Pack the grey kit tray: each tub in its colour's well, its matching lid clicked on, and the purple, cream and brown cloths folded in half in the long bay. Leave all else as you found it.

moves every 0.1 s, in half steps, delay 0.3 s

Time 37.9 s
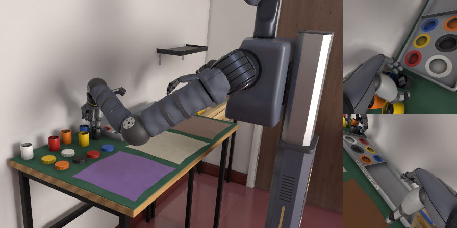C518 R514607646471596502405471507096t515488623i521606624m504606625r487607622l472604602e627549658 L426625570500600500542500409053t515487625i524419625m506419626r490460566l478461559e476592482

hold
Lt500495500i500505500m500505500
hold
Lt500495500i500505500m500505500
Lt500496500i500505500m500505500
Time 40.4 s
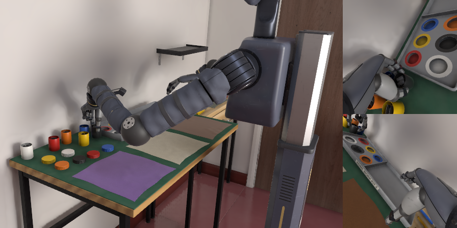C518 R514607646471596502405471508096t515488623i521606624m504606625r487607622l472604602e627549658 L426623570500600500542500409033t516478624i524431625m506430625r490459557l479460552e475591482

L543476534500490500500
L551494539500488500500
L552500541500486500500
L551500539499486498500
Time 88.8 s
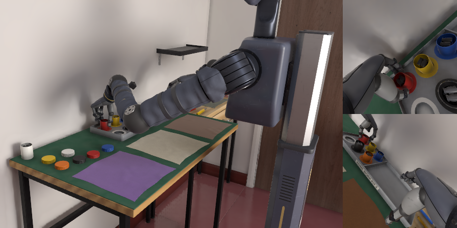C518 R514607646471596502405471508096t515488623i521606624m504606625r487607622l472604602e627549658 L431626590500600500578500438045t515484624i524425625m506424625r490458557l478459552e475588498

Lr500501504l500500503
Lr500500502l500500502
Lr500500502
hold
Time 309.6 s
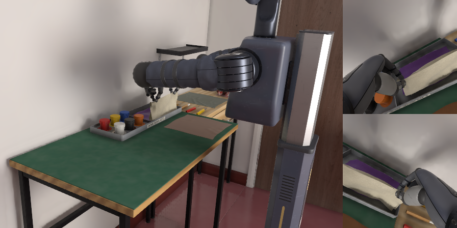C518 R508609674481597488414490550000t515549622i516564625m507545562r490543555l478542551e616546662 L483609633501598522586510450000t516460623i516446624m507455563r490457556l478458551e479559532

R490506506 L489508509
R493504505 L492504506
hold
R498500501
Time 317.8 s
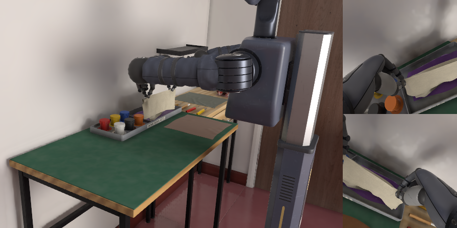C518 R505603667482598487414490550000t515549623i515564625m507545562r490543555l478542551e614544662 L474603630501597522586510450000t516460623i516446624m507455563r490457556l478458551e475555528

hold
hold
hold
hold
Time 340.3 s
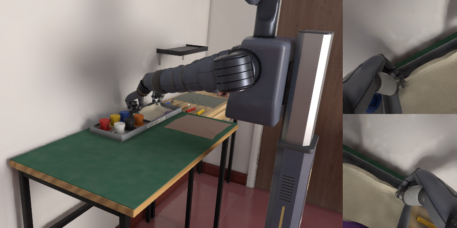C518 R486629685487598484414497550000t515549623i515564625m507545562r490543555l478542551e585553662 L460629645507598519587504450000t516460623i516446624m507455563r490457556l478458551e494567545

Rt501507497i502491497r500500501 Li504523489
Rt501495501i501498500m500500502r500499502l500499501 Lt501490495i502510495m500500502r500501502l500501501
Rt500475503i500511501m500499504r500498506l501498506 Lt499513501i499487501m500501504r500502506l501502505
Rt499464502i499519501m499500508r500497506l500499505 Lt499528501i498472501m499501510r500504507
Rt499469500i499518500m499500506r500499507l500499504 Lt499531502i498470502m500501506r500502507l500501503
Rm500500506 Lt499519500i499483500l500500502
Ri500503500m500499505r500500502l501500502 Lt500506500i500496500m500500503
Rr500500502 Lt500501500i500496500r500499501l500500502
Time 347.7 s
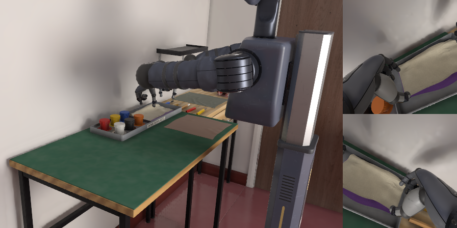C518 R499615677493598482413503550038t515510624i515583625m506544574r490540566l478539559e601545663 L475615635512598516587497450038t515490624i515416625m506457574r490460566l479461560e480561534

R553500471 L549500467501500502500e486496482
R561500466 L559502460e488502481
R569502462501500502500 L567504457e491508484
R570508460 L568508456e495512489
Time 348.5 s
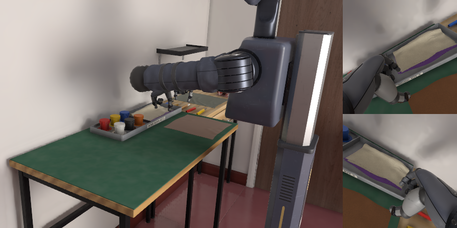C518 R522616664490598483414500550038t515510624i515583625m506544574r490540566l478539559e627546658 L497616620511598517587499450038t515490624i515416625m506457574r490460566l479461560e476563527

R566524461 L565524460e510520504
R558526467 L559528464e511518506
R547532474 L547532472e513524505
R533536482 L533534480e514538498
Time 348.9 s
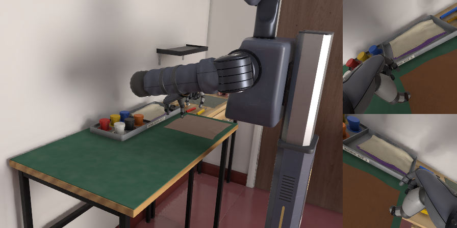C518 R535620657490598483414501550038t515510624i515583625m506544574r490540566l478539559e637547654 L509620612510598517587499450038t515490624i515416625m506457574r490460566l479461560e477567527

R521534487 L521534487e516548491
R510528492 L510530494e511538491
R503522497 L503522497
R500516500 L500516500
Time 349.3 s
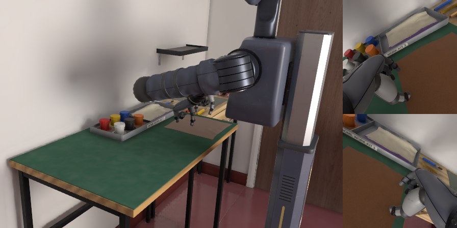C518 R546627651491598483414501550038t515510624i515583625m506544574r490540566l478539559e645546650 L520627606511598517587499450038t515490624i515416625m506457574r490460566l479461560e480573527

R501512502 L500512500
R500510500 L500510500
R500508500 L500508500
hold
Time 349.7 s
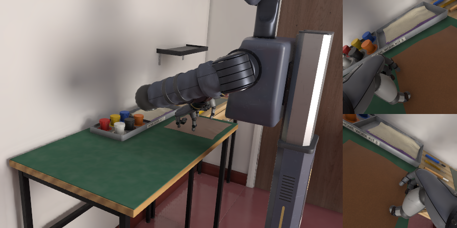C518 R547632650491598482413501550038t515510624i515583625m506544574r490540566l478539559e644546650 L521632605511598517587499450038t515490624i515416625m506457574r490460566l479461560e482578526

R500502500 L499504498
hold
hold
Rt502516500
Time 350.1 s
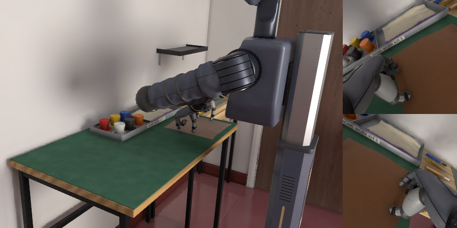C518 R547634650491598482413501550038t515510624i515583625m506544574r490540566l478539559e643546651 L521634605511598517587499450038t515490624i515417625m506457574r490460566l479461560e482579526

Rt503518500
hold
Rt501511500
Rt500504500
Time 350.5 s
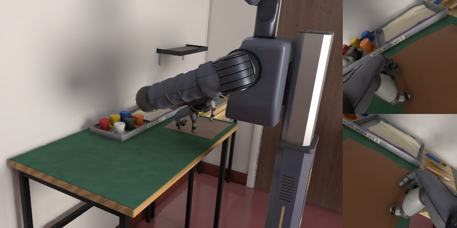C518 R547634650490598483413501550034t515514624i515583625m506544574r490540566l478539559e643546651 L521634605510598517587500450038t515490624i515416625m506457574r490460566l479461560e482579526

Rt500501500 Lt499500500i500501501
Rt500498500
hold
hold
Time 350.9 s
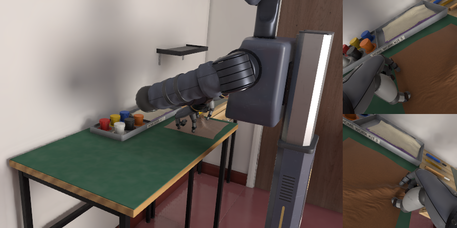C518 R547634650490598483413501550018t518530625i515583625m506544574r490540566l478539559e643546651 L521634605510598517587500450038t515490624i515416625m506457574r490460566l479461560e482579526

Rt499488500 Lt501495500i500504500m500500499r500500499l500500499
Rt497481500 Lt501490499i501509499m500500497r500500497l501500497
Rt498482500 L500504500t501488499i501512499
Rt497482499 Lt500492499m500500497r500500497l501499497
R500502500 Li500508499m500500497r500500497
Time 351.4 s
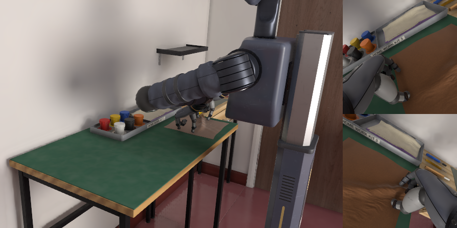C518 R547634650491598483413501550026t517523625i515583625m506544574r490540566l478539559e643546651 L521633605510598517587500450035t515487624i515417626m506457573r490460566l479461559e482579526

Rt499496499 Lt499509501i499496500m500500504r500500502l500500503
Rt501503500 Lt500512501i499491500r500500502l500500503
Rt501505501 Li499489500
Lt500507500i499490500r499500502l500500501
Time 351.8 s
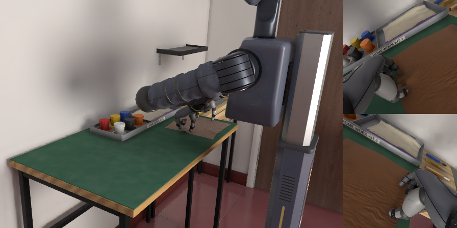C518 R547634650490598483414501550045t514503624i515583625m506544574r490540566l478539559e643546651 L521634605510598517587500450022t515478623i516425625m506456569r491460562l479460556e482579526

Rt500502500 Lt500504500i500491500
Lt500501500i500492500
Rt500501500
hold
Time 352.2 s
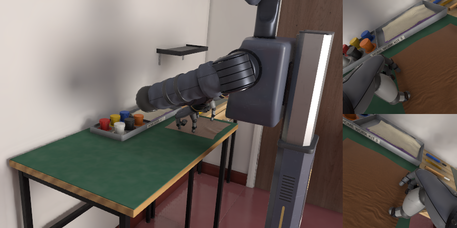C518 R548634650490598483414500550041t515508624i515583625m506544574r490540566l478539559e643546651 L522634605511598517587499450039t515491624i515417625m506456575r490460566l479461559e482579526

L496502502
R498496501 L496496502
R498490501 L496490502
R500486500 L500486500i500502500
R500488500 L502488499i500505500
R500494500 Li500505500
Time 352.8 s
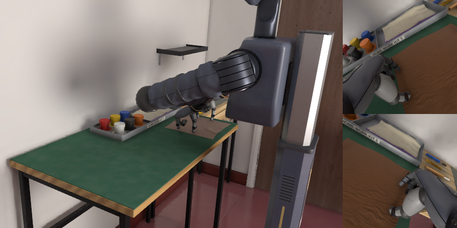C518 R547633650491598482414501550040t515508625i515583625m506544574r490540566l478539559e643546651 L521633605511598517587499450041t515490624i515411625m506456575r490460566l479461559e482579526

hold
hold
hold
R501498497t500505500i500494500 L501500497t500494500i500507500
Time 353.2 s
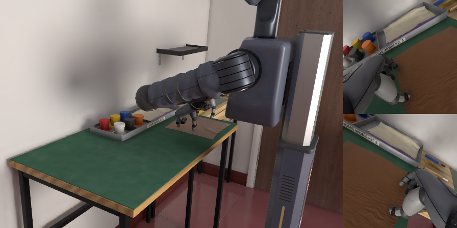C518 R547631650491598482414501550040t515508625i515583625m506544574r490540566l478539559e644546650 L521631605511598517587499450039t515490624i515416625m506456575r490460566l479461559e482578526

R503498497t500511500i500488500 L503500497t500489500i500512500
R506500498t500511500i500488500 L503500497t500489500i500512500
R506500498t500510500i500494500 L506500498t500490500i500505500
R507500495t500505500i500497500 L507500497t500498500i500505500
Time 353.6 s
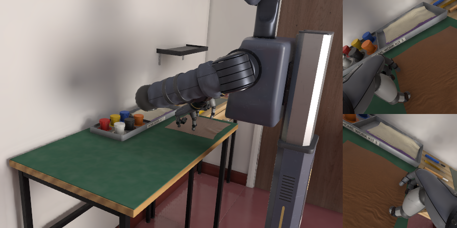C518 R547631650491598482414501550038t515509625i515582626m506544574r490540566l478539559e644546650 L521631605511598517587499450036t515489624i515418625m506456575r490460566l479461559e482578526

R508500494t501505499i501491498m500500499r500500499l501500499e510506494 L508500494t500498500e506512498
R510502494t501502500i500497500m500500501r499500500l501500500 L508502494t500499500e507520495
R508500494t500505499i500495499m500500501r500500499 L508502494t501488498i501511498m500500498r500499498l500500499e508520494
R508502494t501515497i501487497m500500498r500500498l500501498 L508500494t500498500i500503500m500500499r500499500l500501500e505512496
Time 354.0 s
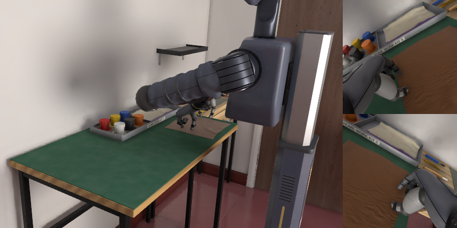C518 R549631649491598482413501550019t515522625i515570626m506543574r490540566l478539559e646546649 L523631604511598517587499450019t515477624i515430625m506457575r490460566l479461559e482579526

R505500496t500502500i500498500m500500499r501500500l500500501 L505500496t500491498i501509498m500500498r500500499l500500499e502504499
R503500497t500496501i499506501m500500501r500500501l500500501 L506500498t499504501i499495501m500500501r500500501l500500501e502504499
R504500498i499509502 L504500498
Rm500500501
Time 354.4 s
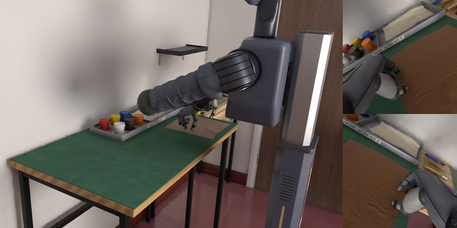C518 R551631648491598482414501550003t516533623i516559623m506543573r490540565l479539558e648547648 L524631603511598517587499450009t516471624i516437625m506457573r490460565l478461559e483582525

hold
hold
R498502501 L502502499
R498504501 L502504499501502502500e507516495
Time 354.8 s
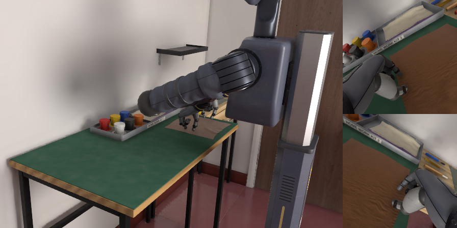C518 R551632648491598482414501550014t515526624i515567625m506543575r490540566l479539560e648546647 L525632603511598517587499450014t515474625i515433625m506456574r490460566l478461560e484583525

R497508499501500502500 L504508498e510524492
R497510499 L501510497501500502500e510522492
R498510501 L501510497
R498508501 L500508500
R500504500
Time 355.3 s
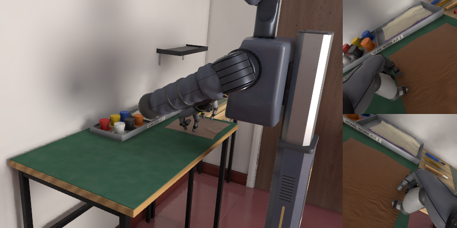C518 R551633648490598483414500550014t515526624i515567625m506543575r490540566l479539560e647547648 L525633602510598517586500449015t515474625i515433625m506456574r490460566l478461560e485585524

Lt501500500
hold
Ri499501500
Rt500504500i500496500 Lt501496500i500505500
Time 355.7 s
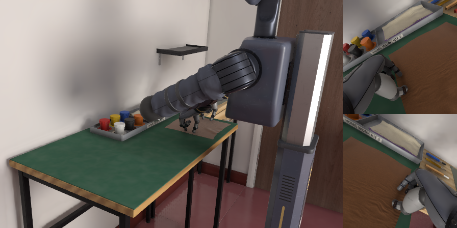C518 R551634648490598483413500550015t515525624i515567625m506543575r490540566l479539560e646547649 L526633602510598517586500450014t514474624i515433626m506456574r490460566l478461560e486587524

R499504503t500505500i500495500 L498504501t500495500
R497504503 L494504502i501506500
R495504504t500506500i500493500 L493506503t501494500i501507500
R495504504t500506500i501493500 L491506504t501498500i501506500
R495504504t500506500i501493500 L489506505i501506500
R495504504t500505500i501492500 L490506506i500506500
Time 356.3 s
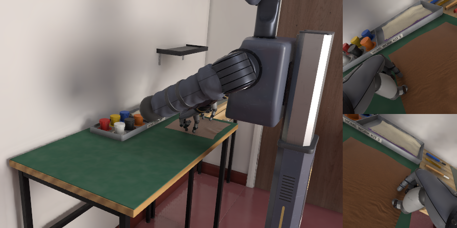C518 R550634648490598483413500550011t515528625i515565626m506543575r490540566l479539560e646547649 L525633602510598517586500450012t514474625i515437626m506457574r490460566l478461560e486587524

R495504504t500505499i501492499 L492506506t500495499i500506500
R496506502t500506499i501491498 L491506504i501507499
R496506502i502491498 Lt501491499i501504499
Rt500501499i501493498 L493506503t502480496i502511496m500500499r500500499l501500499
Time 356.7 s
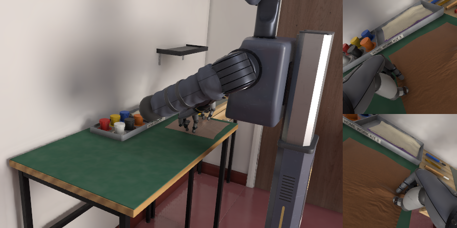C518 R549633649490598483413499550001t515534625i516558627m506543575r490540566l479539560e645547649 L524633603510598517586500450012t515478626i516444626m506457574r490460566l478461560e485587523

R500506504t501504499i500498499 Lt500493499i500502500m499500500r501500500l501500500
Rt502516496i502489496m500500498r500500499l500500499 Lt501488497i501505498m500500499r500500499l501500499
Rt503527490i504480490m500500497r500500497l501500497 Lt502481494i503514493m500500497r500500498l500500498
Rt504535485i505474485m500500497 Lt503471489i505523487r500500497l500500497
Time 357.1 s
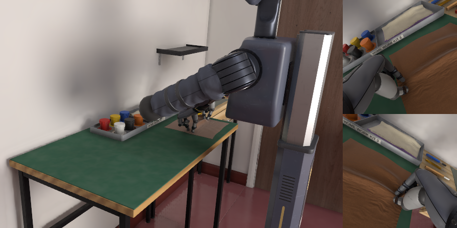C518 R548634649490598483413500550000t514533625i517549625m506543575r490540566l479539560e644547650 L524634603510598517586500450000t516468624i518455624m506457574r490460566l479461559e485587523

Rt504533486m500500497r500500497l501501497 Lt503471488i505522486m500500497r500500497
Rm500500497r500500497 Lt503471488m500500497r500500497l501499497
Ri504480488m500500497r500500497l500500498 Lm500500497r500500497
Rt509521490m500500497r500500497l500500498 Lm500500497r500500497l501499498
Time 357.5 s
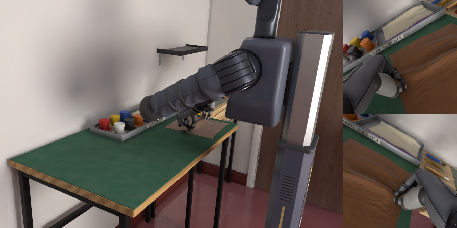C518 R548634649490598483413500550000t513536625i518545623m506543572r490540563l479539557e644547650 L524634603510598517586500450000t515466624i518458623m506456571r490460564l479461557e485587523

Rt508517492i502488492m500500497r500501497l500500498 Lt504471488m500500497r500499497l500500498
Ri503487492m500500497r500501497l500501498 Lm500500497l500500498
Rm500500497l500501498 Lt504471488m500500497r500499498l500500498
Rm500500497r500501498l500501498 Lm500499498r499499498l500499498
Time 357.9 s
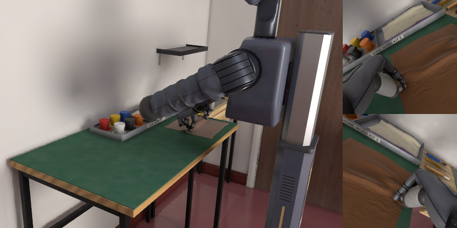C518 R548634650490598483414500550000t509551620i520535619m506544568r490540559l479540554e644547650 L524634604510598517586500450000t514466624i518458622m506456567r490460560l479460554e485587523

Rm500501498 Lm500499498
Rm500501498r499501499l500501499 Lm500499499r500499499l500499499
Rr499502499 Lr500498499
Ri503486491
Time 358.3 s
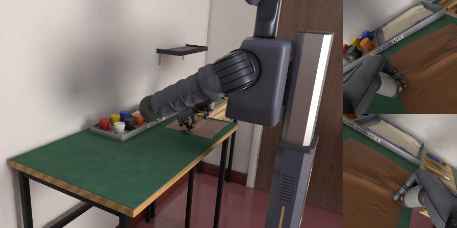C518 R548634649490598483414500550000t509551620i519536620m506544564r490541557l478541551e644547650 L524634604510598517586500450000t514465624i518457622m506456564r490458557l479459551e485587523

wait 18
R500494500 L496498500
R500488500 L497492499
R499486498 L500488500
R499486498 L500486500
hold
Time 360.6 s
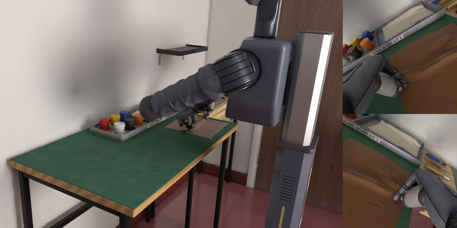C518 R548634650490598483414500550000t509551620i520535619m506545563r490543556l478542551e644547650 L523633604510598517586500450000t513464624i518457623m506455563r490457556l478458551e485587523

Rt507505499i500501500m500500499 Lt505473488i504519488
Rt506499502i500506502m500501497r500501498l500501498 Lt504481493i503512494m500499498r500499498l500499499
Rt505494504i499511503m500501498 Lt503490496i502504498m500499497l500499498
Rm500500501r500500501l500500501 Lt502495498i501499500
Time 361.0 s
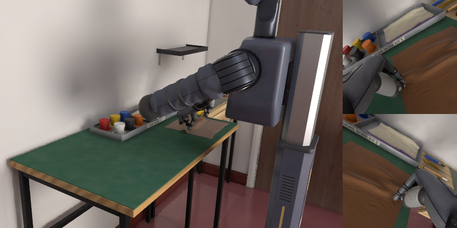C518 R548631649490598483414500550000t509551620i520535619m506545563r490543556l478542551e646547649 L523631604510598517586500450000t513464624i518457623m506455563r490457556l478458551e485586524

R499498498t505489504i499514505 L500498500t501501499i500493501m500501502r500501501l500501501
Rt504479504i499525506m500498505r500499505l502496505 L501498502t500512501i498482503m500503507r500502504l501502504
R499496498t504474504i499532505m500499508r500498505l501497507 L503496503t500518501i498474502m500501510r500503508l501503510
R500496496t505476503i499527503r500497509l500498504 L503496503i497479500m500500506
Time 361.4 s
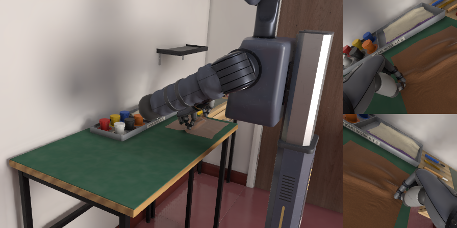C518 R548631649490598483414500550000t508549622i519539619m506546561r490544554l478543550e646547649 L523631604510598517586500450000t514463623i520453624m506454560r490456554l478457549e485586524

R500496496t502488500i499512500m500500506l500500502 L504496505502500499500t501508500i498489499m500500506
R500496496498500501500i498504500m500499505l501500502 L504496505m500500505r500500502e506512500
R500494494m500499504 L504494505m500500504r500500502e510518498
R500494494 L504494505r500500502e510516498
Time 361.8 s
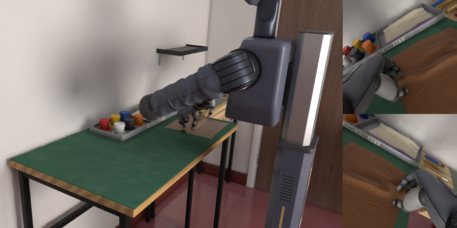C518 R548631649490598483414500550017t512525626i518570625m506544569r490541562l478539556e646547649 L524631604510598517586500450021t514479624i517429626m506456569r490459562l479461558e485586524

R498494494l500500502 L502494506t500499500r500500502
R498494494t501500499 L502496506501500497500i499501500r500500502
R500494494498500501500 L502496506t500499501
R500494496i499500501 L504496505
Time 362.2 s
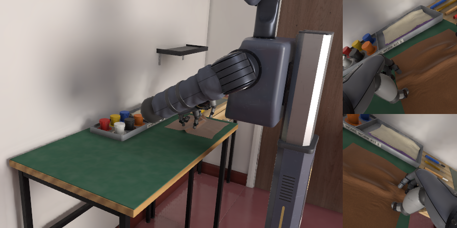C518 R548629648490598482414500550023t513520625i516573625m506543574r490540566l479539558e646547648 L524629606510598518586500450025t515481624i516425625m506456574r490459564l479461559e487588525

R500496496t501500500 L504496505i500501500
R500498496 L504496505
R498498496
R498498496 L501498502
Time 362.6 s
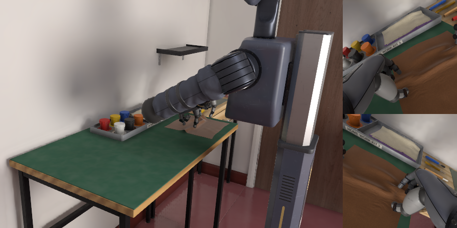C518 R548628647489598481414500550023t514520624i516574625m506543574r490540566l478539560e647547648 L525628607511598518586500450024t515480625i515426625m506456574r490459566l479461559e488588525

R499498498
hold
hold
hold
